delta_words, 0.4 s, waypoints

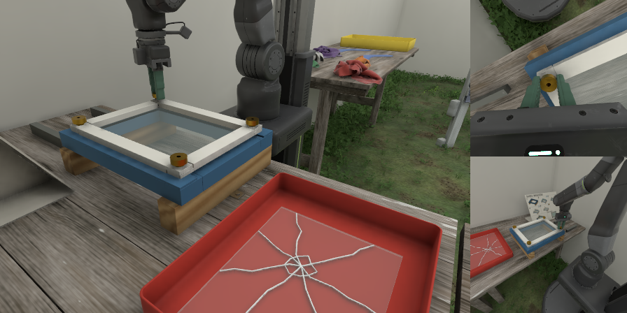R -199 213 763, 0 100 0, 54 0 -84, 25. Base. Camera 336, 0 46 89, 100 -1 0

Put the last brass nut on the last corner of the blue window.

R down 3 cw 31 close 25 B500500500
